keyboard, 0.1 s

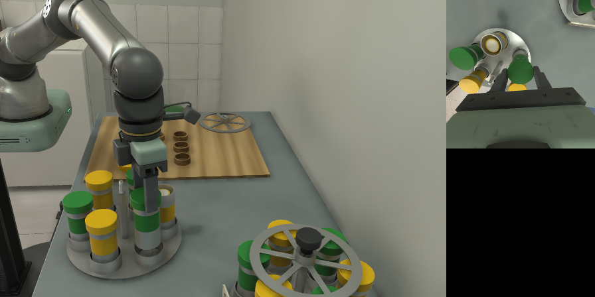R -118 414 593, 1 100 -1, 47 -2 -88, 54. Base. Camera 1414, 2 47 88, 100 -5 0

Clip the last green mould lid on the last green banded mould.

> f6 i1 x10
